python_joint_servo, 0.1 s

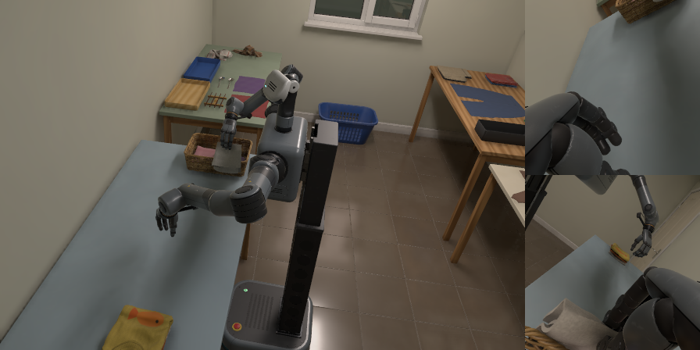R joints 69 115 -118 103 -15 70 45, 328 -382 983, 1 32 -95, 1 95 32, 5, tips 17 31 124, 24 52 125, 6 53 126, -13 48 121. L joints 91 112 -113 141 96 -33 -19, 409 273 983, -5 8 -100, -56 82 9, 28, tips 17 -25 124, 26 -69 124, 6 -69 125, -15 -69 121. Torso joints 711. Base. Camera -18 1423 2098, 7 -82 -57, -98 -15 9
right.servo_j([1.205, 2.009, -2.056, 1.804, -0.266, 1.230, 0.782])
right.gripper.move(0.005)
right.move_thumb(0.017, 0.031, 0.124)
right.move_index(0.024, 0.052, 0.125)
right.move_middle(0.006, 0.053, 0.126)
right.move_ring(-0.013, 0.048, 0.121)
left.servo_j([1.590, 1.947, -1.973, 2.456, 1.677, -0.576, -0.333])
left.gripper.move(0.028)
left.move_thumb(0.017, -0.025, 0.124)
left.move_index(0.026, -0.069, 0.124)
left.move_middle(0.006, -0.069, 0.125)
left.move_ring(-0.015, -0.069, 0.121)
torso.move(0.711)
base.move(0.000, 0.000, 0.000)

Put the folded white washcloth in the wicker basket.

right.servo_j([1.170, 1.952, -2.078, 1.708, -0.228, 1.265, 0.703])
right.gripper.move(0.000)
right.move_thumb(0.021, 0.064, 0.111)
right.move_index(0.022, 0.031, 0.115)
right.move_middle(0.006, 0.040, 0.119)
right.move_ring(-0.012, 0.048, 0.121)
left.gripper.move(0.027)
left.move_thumb(0.017, -0.025, 0.123)
